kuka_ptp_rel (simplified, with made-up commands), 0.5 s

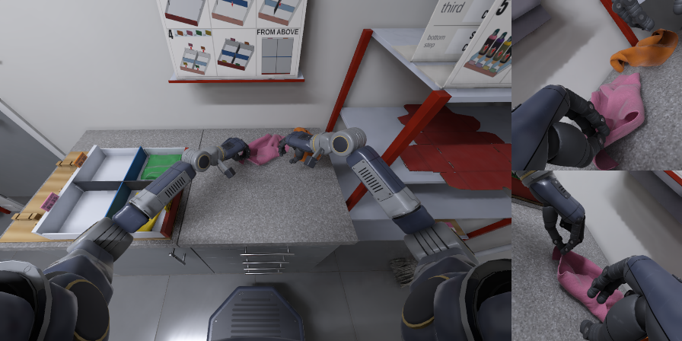R joints 48 52 -71 90 63 -55 -17, 571 -117 123, 17 17 -97, 70 67 24, 28, tips 15 25 125, 24 68 125, 6 69 126, -10 40 66, -21 39 60. L joints 37 46 -75 74 61 -28 -19, 626 46 59, 33 -28 -90, -68 59 -43, 0, tips 16 -48 121, 24 -54 124, 6 -51 122, -10 -43 56, -22 -42 51. Torso joints 650. Base. Head 0 52. Camera 109 0 634, 61 0 -79, 0 -100 0

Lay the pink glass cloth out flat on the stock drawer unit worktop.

R: PTP_REL {A1 0.25, A2 -0.14, A3 -0.10, A4 0.39, A5 -0.15, A6 -0.12, A7 0.13}
R: GRIP(28.3)
L: PTP_REL {A1 1.06, A2 -0.72, A3 0.09, A4 1.82, A5 -2.47, A6 -1.31, A7 2.08}
